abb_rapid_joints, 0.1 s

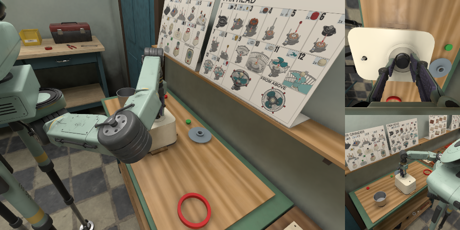R joints 62 105 -70 119 -67 99 -33, 614 5 169, 0 0 -100, 100 7 0, 38. Torso joints 619. Base. Camera 365 -591 615, 40 71 -58, 88 -47 3
MoveAbsJ [62.1,104.9,-70.0,118.9,-67.0,99.5,-32.6], vmax, fine, tool0;
g_MoveTo 37.6;
Set_torso [619.0];
Set_base [0.0,0.0,0.0];

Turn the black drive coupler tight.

MoveAbsJ [61.9,104.4,-69.7,118.9,-67.3,100.0,-61.3], vmax, fine, tool0;
Set_base [0.0,-0.1,0.0];
